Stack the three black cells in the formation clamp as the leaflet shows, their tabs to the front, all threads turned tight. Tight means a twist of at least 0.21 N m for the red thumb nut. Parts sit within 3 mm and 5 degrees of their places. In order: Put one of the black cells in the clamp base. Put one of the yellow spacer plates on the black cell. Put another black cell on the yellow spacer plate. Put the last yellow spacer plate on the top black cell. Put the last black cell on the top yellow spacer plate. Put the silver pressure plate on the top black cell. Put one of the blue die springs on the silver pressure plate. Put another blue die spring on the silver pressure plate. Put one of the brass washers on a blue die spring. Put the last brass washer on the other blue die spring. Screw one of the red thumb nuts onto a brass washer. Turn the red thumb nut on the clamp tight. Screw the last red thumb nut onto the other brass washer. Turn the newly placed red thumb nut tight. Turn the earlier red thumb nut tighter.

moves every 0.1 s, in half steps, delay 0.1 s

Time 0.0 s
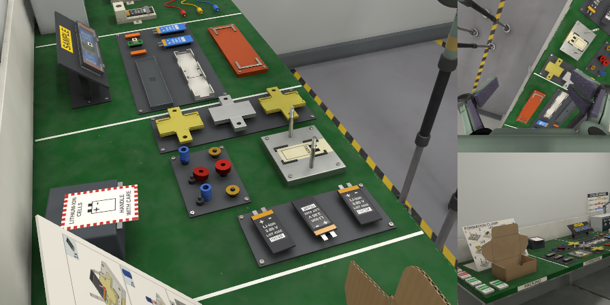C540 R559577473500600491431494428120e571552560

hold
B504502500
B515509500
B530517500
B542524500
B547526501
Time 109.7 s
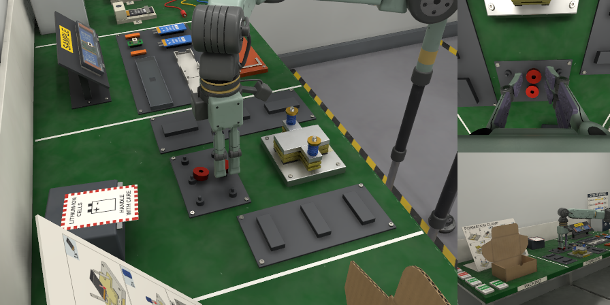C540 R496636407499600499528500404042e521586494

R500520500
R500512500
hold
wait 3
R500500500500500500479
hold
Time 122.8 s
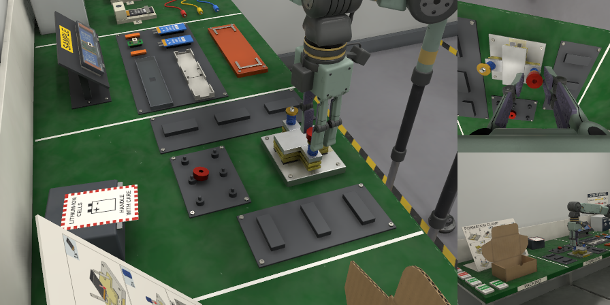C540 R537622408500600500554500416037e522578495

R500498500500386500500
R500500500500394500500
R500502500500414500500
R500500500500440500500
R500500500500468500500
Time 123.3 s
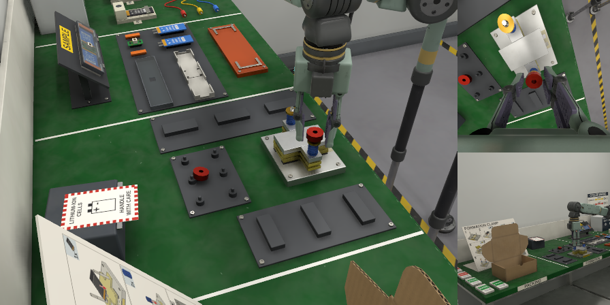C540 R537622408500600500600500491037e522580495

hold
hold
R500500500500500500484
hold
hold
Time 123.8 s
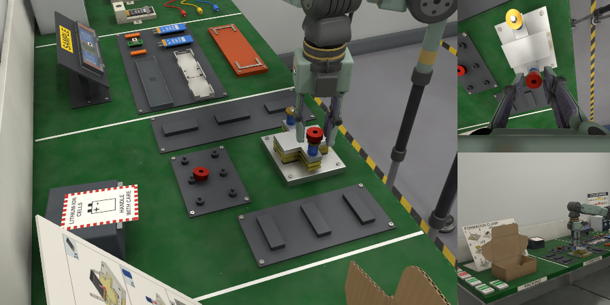C540 R537622408500600500600500501036e522581494

hold
hold
hold
hold
R500500500500500500490
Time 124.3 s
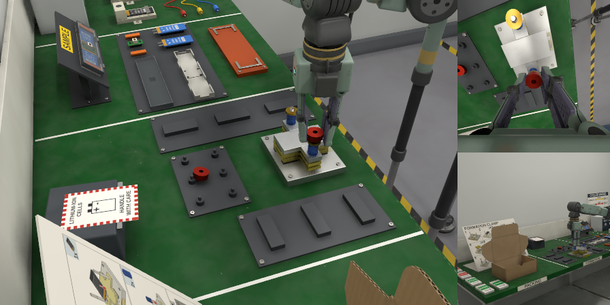C540 R537622408500600500600500500028e522581494

R500500500500502500500
R500500500500514500500
R500500500500532500500
R500500500500560500500
R500500500500588500500
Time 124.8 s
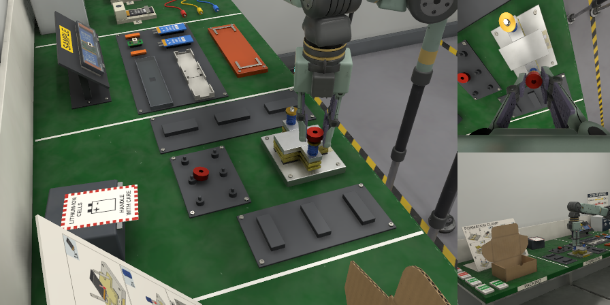C540 R537622408500600500599500484027e522580495

R500500500500606500500
R500500500500612500500
R499500502500618500500
R499500502500616500500
R499500502500616500500
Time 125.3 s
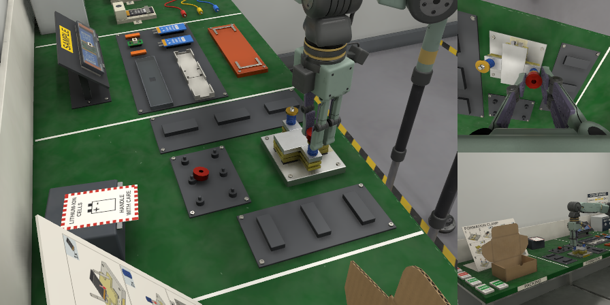C540 R537622407500600500540500409027e523574496

R499500502500614500500
R499500502500614500500e508478502
R499500502500618500500e503492502
R499500502500616500500
R499500502501616498500e500500500
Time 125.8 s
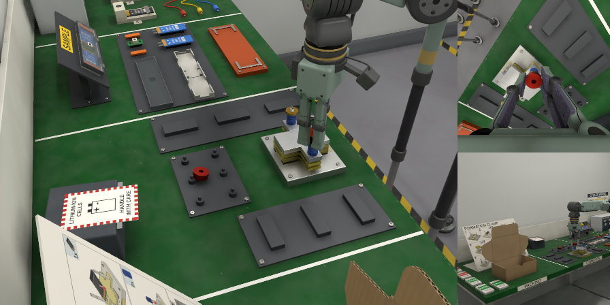C540 R537622407500600500440500420027e525568497

R499500502501616498500e500500500
R499500502501618498500e497506501
R501500503500614500500e498502499
R501500503501614498500e500500500
R501500503501616498500e498504499
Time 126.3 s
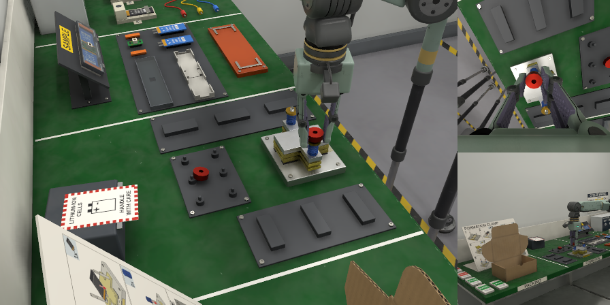C540 R537622407500600499401500512027e525567497

R501500503501618498500e502498501
R501500503501618498500e498506499
R501500503501614498500e500500500
R501500503501614498500e497508498
R501500503500616500500e499502497
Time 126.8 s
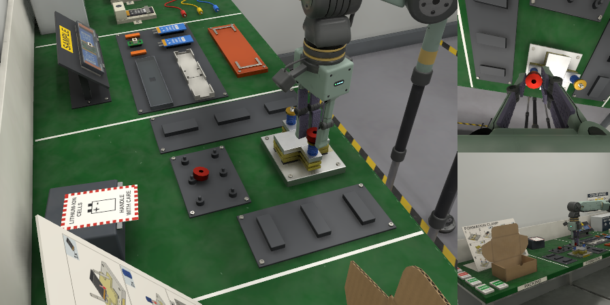C540 R536622407500600500463500593027e526567497

R501500503500616500500e502494501
R502500501500616500500e500500500
R502500501501614498500
R502500501501608498500
R502500501500588500500e510478503
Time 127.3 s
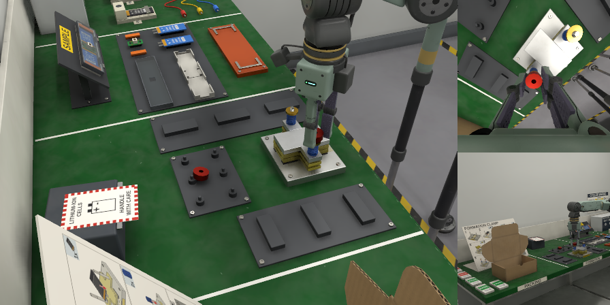C540 R536622407500600500561500579027e526566497

R500500500500560500500
R500500500500532500500
hold
hold
R500500500500500500510
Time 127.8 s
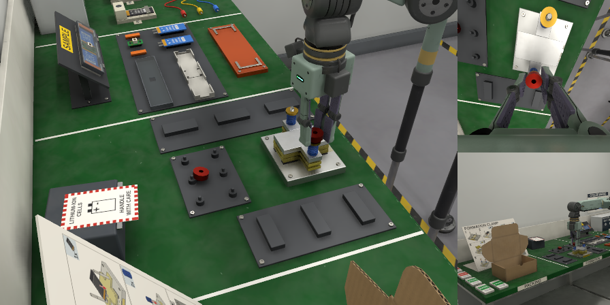C540 R537622407500600500587500550027e528562497

hold
hold
hold
R500500500500498500500
R500500500500486500500
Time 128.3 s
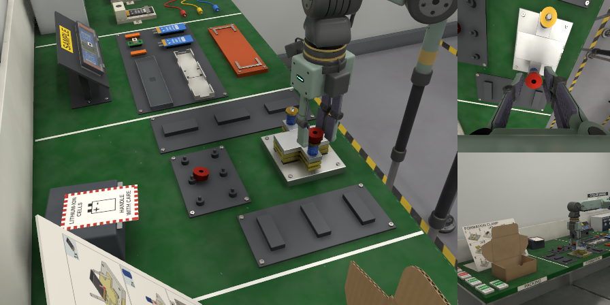C540 R537622407500600500587500550037e528562497

R500500500500468500500
R500500500500440500500
R500500500500412500500
R500500500500394500500
R500500500500386500500
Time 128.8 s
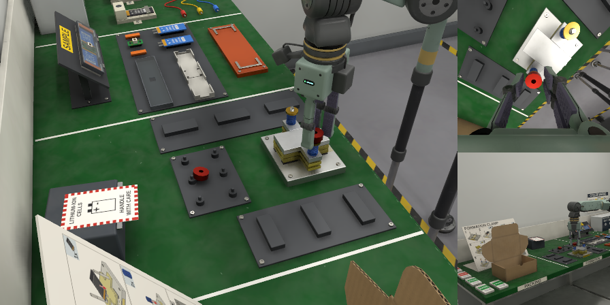C540 R536622407500600500549500587037e526566497

R500500500500386500500e487538495
R500500500500386500500
R500502500500386500500
R500502500500386500500
R500500500500386500500e498510496
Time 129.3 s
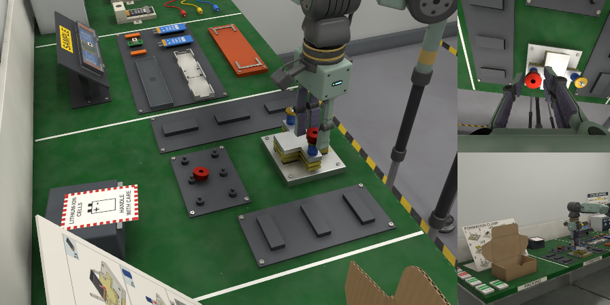C540 R536622408500600500449500586037e523575496

R500500500500386500500e501498498
R502500501500386500500
R500500500500382500500e498506499
R500500500500386500500e501494503
R500500500500386500500
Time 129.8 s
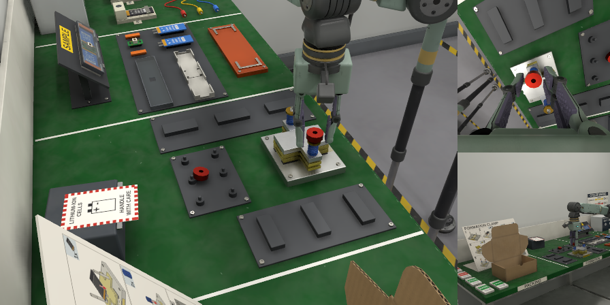C540 R536622407500600500400500498037e522577495

R500500500500384500500e500500500
R500500500500382500500e502494501
R500498500500386500500
R500500500500384500500e501496503
R500502500498386499500e502492501
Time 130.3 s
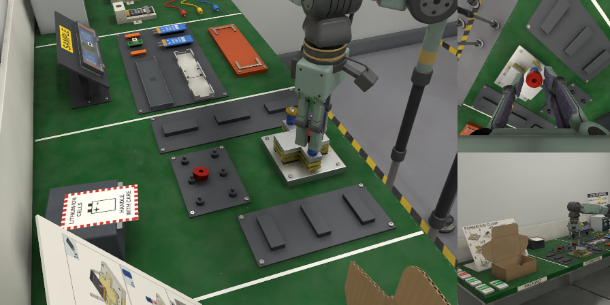C540 R537622408500600500453501412037e522577495

R500500500500384500500
R500500500500384500500e498506499
R500500500500384500500e502496501
R500498500500386500500
R500500500500384500500e500500500
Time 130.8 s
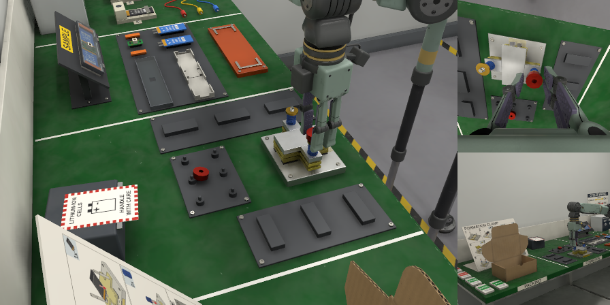C540 R537622408500600500554500416037e523577495

R500502500500386500500e501494503
R500500500500392500500
R500500500500412500500
R500500500500440500500
R500500500500470500500
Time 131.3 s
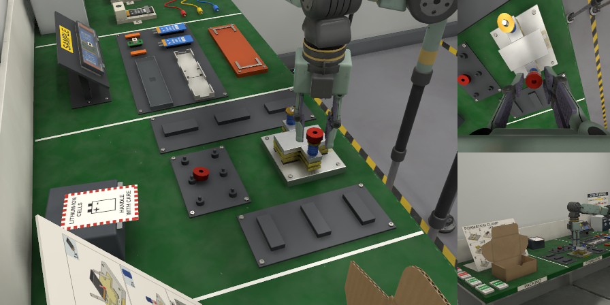C540 R536622408500600500600500492037e522579495

R500500500500490500500
hold
hold
R500500500500500500484
hold
hold
